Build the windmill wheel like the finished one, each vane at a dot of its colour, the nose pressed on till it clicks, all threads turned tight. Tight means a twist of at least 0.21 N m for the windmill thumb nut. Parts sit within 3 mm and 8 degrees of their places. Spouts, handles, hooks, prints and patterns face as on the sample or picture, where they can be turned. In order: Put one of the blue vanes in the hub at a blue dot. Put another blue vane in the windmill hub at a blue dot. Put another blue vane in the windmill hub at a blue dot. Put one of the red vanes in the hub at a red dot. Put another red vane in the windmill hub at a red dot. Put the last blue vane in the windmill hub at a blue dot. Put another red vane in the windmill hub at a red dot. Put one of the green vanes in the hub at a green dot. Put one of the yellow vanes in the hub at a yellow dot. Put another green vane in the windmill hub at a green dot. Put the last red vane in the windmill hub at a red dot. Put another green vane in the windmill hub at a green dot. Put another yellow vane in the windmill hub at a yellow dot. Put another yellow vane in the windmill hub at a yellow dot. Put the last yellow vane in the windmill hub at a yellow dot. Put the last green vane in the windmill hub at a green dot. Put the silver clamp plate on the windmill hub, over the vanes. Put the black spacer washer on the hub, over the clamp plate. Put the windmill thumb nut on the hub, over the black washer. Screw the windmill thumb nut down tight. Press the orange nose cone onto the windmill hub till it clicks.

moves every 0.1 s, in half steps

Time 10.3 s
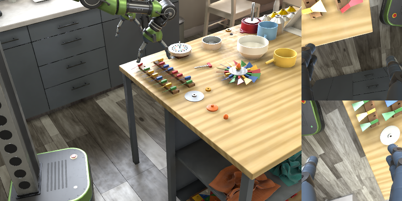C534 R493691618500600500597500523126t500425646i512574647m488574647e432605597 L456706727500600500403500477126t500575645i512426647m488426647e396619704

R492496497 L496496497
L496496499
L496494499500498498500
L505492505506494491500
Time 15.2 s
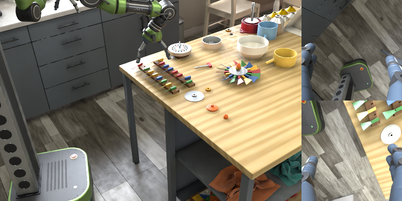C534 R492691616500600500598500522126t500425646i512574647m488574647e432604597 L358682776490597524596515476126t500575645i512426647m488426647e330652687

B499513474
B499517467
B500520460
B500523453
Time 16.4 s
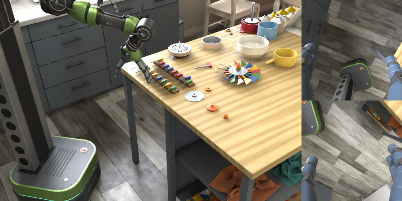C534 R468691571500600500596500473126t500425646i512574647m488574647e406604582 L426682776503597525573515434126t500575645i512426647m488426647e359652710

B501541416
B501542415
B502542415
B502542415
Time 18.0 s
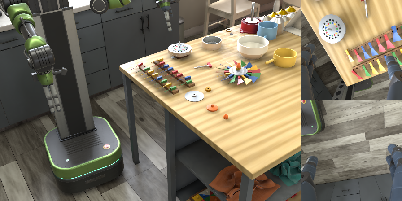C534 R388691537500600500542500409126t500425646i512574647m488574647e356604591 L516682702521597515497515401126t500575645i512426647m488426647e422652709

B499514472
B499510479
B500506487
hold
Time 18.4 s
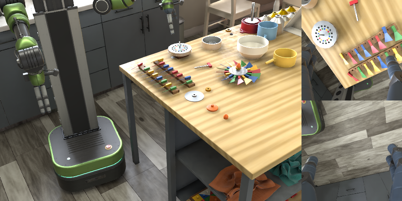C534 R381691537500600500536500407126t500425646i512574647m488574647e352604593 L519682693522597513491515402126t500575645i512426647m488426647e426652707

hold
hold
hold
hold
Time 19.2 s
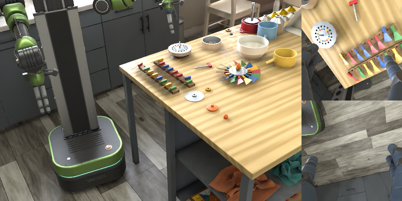C534 R381691537500600500536500407126t500425646i512574647m488574647e352604593 L519682693522597513491515402117t500568646i512434647m488434647e426652707

L494498499500492502500t500489500i500511500m500511500
L494498497497490504500t500489500i500511500m500511500
L494498497497486504500t500489500i500511500m500511500
L494498497497486504500t500489500i500511500m500511500
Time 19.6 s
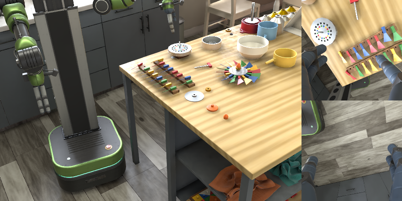C534 R381691537500600500536500407126t500425646i512574647m488574647e352604593 L518682693519597513496514401090t500554646i512447647m488447647e426652707

L494498497497484504500t500489500i500511500m500511500
L494498497497484504500t500489500i500511500m500511500
L494498497497484504500t500489500i500511500m500511500
L494498497497484504500t500489500i500512500m500512500
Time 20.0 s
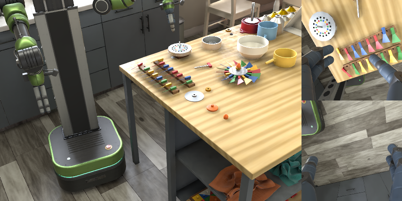C534 R381691537500600500536500407126t500425646i512574647m488574647e352604593 L518682692516598514506513401064t500541646i512460647m488460647e426652707

L492498497497486506500t500488500i500512500m500512500
L492498497497486506500t500488500i500512500m500512500
L494498497495484503500t500487500i500513500m500513500
L494500497495484503500t500497499i500502499m500502499
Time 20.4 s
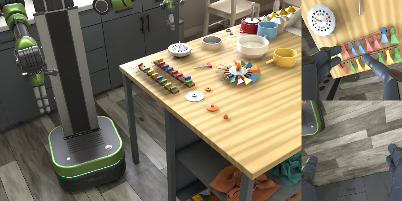C534 R381691537500600500536500407126t500425646i512574647m488574647e352604593 L517682691511599513514511402035t500526646i512474647m488474647e426652707

L494500497495484503500t500487496i500510497m500510497
L494498497497484504500t500495500i500504500m500504500
L494498497497484504500
L494498497497484504500t500500501i500500501m500500501
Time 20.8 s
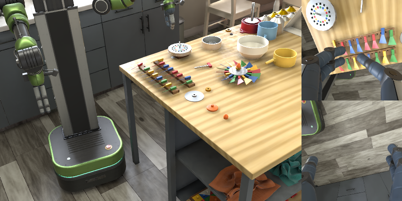C534 R381691537500600500536500407126t500425646i512574647m488574647e352604593 L516682690508599512524510403022t500519645i512480646m488480646e426652707

L492500497495486503500t500483493i500513496m500513496
L492502497495486503500t500501500i500502500m500502500
L494510497495484503500t500504502
L494536499495484503500t500509503
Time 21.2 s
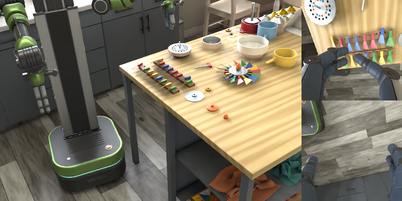C534 R381691537500600500536500407126t500425646i512574647m488574647e352604593 L515683689505599510532508406014t500516644i512484646m488484646e425652707

L494564499495484503500
L492588497495484503500t500501500
L492598497495484503500
L492604497496486501500
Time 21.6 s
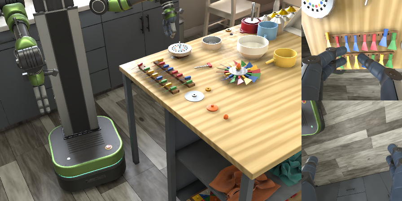C534 R381691537500600500536500407126t500425646i512574647m488574647e352604593 L515696688501600508541506409019t500519645i512483647m488483647e422652707

L494604497496486501500
L492606497496484501500
L494604497496484501500
L494604499496486501500
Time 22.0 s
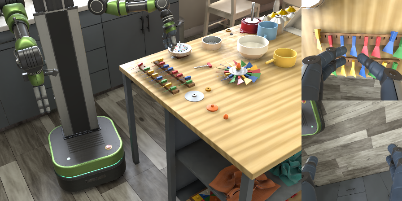C534 R381691537500600500536500407126t500425646i512574647m488574647e352604593 L514715688499600505549505413019t500519645i512483647m488483647e420652707

L494604499496488501500
L496602499496490499500
L496598499498494500500
L496576501
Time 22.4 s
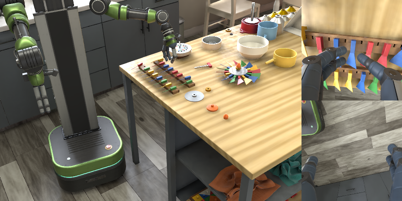C534 R381691537500600500536500407126t500425646i512574647m488574647e352604593 L513733687498600503555504416019t500519645i512483647m488483647e422652707

L498550502
L498524502
hold
hold
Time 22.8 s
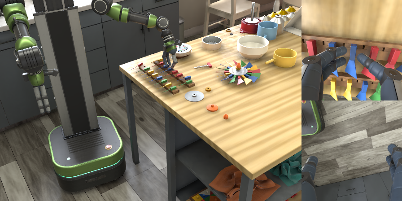C534 R381691537500600500536500407126t500425646i512574647m488574647e352604593 L513740687498600503555504416019t500519645i512483647m488483647e425652707

hold
L498494502
L498490500
L500488500
L498488500
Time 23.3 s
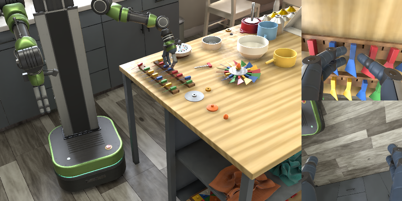C534 R381691537500600500536500407126t500425646i512574647m488574647e352604593 L513739687498600503555504416019t500519645i512483647m488483647e424652707

hold
hold
hold
L500498502
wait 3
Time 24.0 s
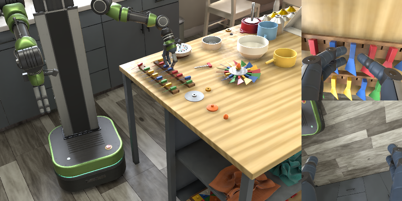C534 R381691537500600500536500407126t500425646i512574647m488574647e352604593 L513738687498600503555504416019t500519645i512483647m488483647e424652707

L498506502
L498514502
L498522502
L498526502
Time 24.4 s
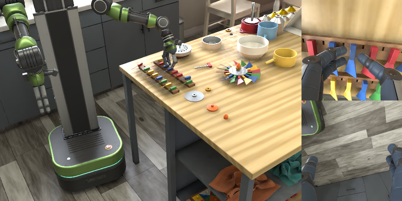C534 R381691537500600500536500407126t500425646i512574647m488574647e352604593 L513740687498600503555504416019t500519645i512483647m488483647e425652707

L498524502
L500520502
L500512502
L498508500
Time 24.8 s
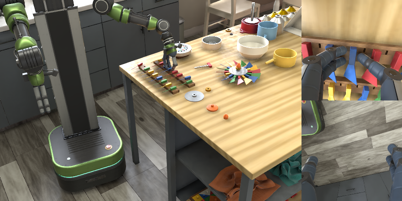C534 R381691537500600500536500407126t500425646i512574647m488574647e352604593 L513744687498600503555504416019t500519645i512483647m488483647e427652707

hold
hold
hold
Lt500496501i500505500m500505500
hold
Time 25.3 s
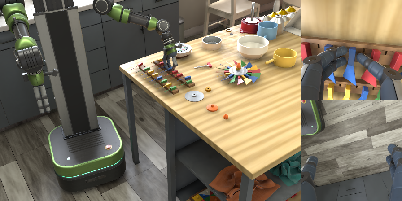C534 R381691537500600500536500407126t500425646i512574647m488574647e352604593 L514744687499600503555503416016t500517646i512484647m488484647e427652707

L495504503t500496500i500505500m500505500
Lt500494500i500505500m500505500
Lt500494500i500505500m500505500
L495504503t500499500i500501500m500501500
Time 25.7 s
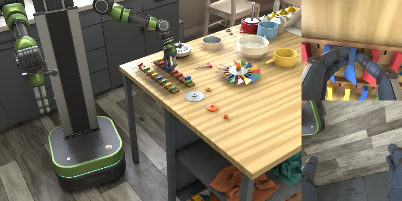C534 R381691537500600500536500407126t500425646i512574647m488574647e352604593 L514744687499600503555503416009t500514646i512488647m488488647e427652707

Lt500496498i500503498m500503498
Lt500492496i500506497m500506497
Lt500490496i500507497m500507497
Lt500491496m500507497
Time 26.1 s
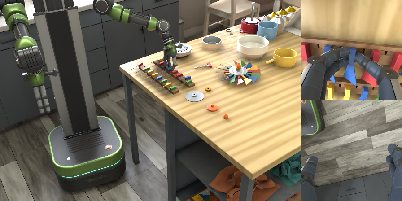C534 R381691537500600500536500407126t500425646i512574647m488574647e352604593 L514744687498600503555503416008t500513645i512489646m488489646e427652707

L495500503i500508497
L495494503
L496480501
L498460502
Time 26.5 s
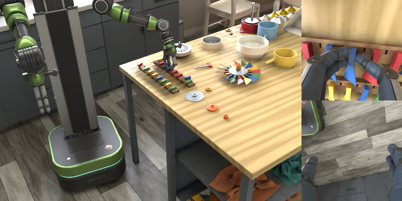C534 R381691537500600500536500407126t500425646i512574647m488574647e352604593 L513743687498600503555503416007t500513645i512489646m488489646e426652707

L499440504500496500500
L502424513500492500500
L509418530500482500500
L518422556500470500500
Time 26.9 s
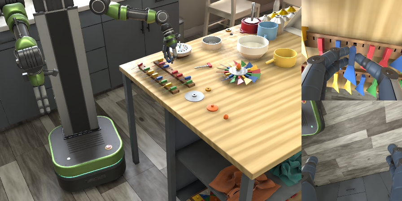C534 R381691537500600500536500407126t500425646i512574647m488574647e352604593 L514730690498600503560503420007t500513645i512489646m488489646e422652707

L528440582500456500500
L534462604500442500500
L541480615500436500500
L544490619500432500500
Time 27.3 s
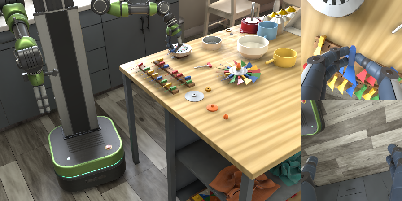C534 R381691537500600500536500407126t500425646i512574647m488574647e352604593 L521724707497600501583503445007t500513645i512489646m488489646e422652707

L541496615502436500500
L537498602502442500500
L526508580502454498500
L517526554502470498500
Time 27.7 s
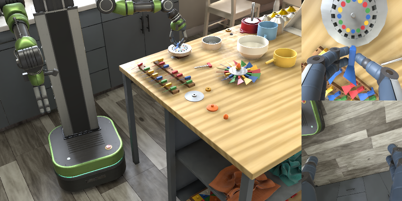C534 R381691537500600500536500407126t500425646i512574647m488574647e352604593 L527724724497600500597503475007t500513645i512489646m488489646e429651709

L509538530502484498500
L502538513
L499528504
L498514502
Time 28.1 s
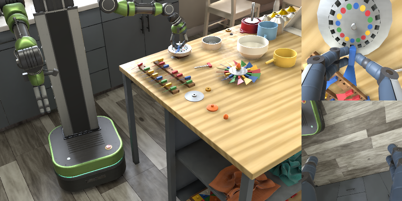C534 R381691537500600500536500407126t500425646i512574647m488574647e352604593 L528731726497600501598503480007t500513645i512489646m488489646e431651710

hold
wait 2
L496498499
hold
L494498499
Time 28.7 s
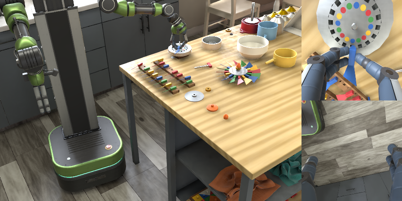C534 R381691537500600500536500407126t500425646i512574647m488574647e352604593 L527731726497600501598503480007t500513645i512489646m488489646e431651710

L494498499
hold
hold
hold
L498502502
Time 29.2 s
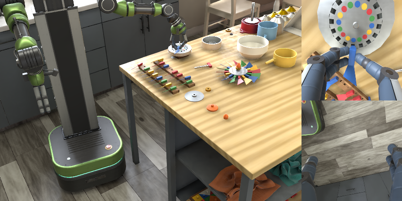C534 R381691537500600500536500407126t500425646i512574647m488574647e352604593 L527731726497600501598503480007t500513645i512489646m488489646e431651710

hold
L498504502
L498502502
L498504502
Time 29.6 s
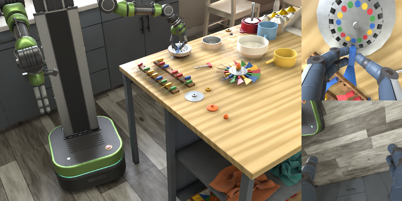C534 R381691537500600500536500407126t500425646i512574647m488574647e352604593 L527732726497600501598503480007t500513645i512489646m488489646e431651710

L498506502
L498508502
L498508502
L498506502
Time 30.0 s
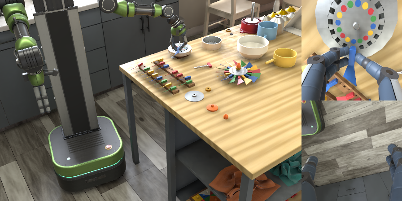C534 R381691537500600500536500407126t500425646i512574647m488574647e352604593 L527733726497600501598503480007t500513645i512489646m488489646e431651710

hold
hold
hold
L498500500
L498504500
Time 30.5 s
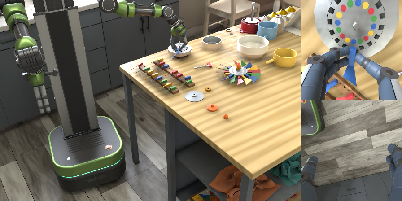C534 R381691537500600500536500407126t500425646i512574647m488574647e352604593 L527734726497600501598503480007t500513645i512489646m488489646e431651710

L498508500
L498508502
L498508502
L498506502
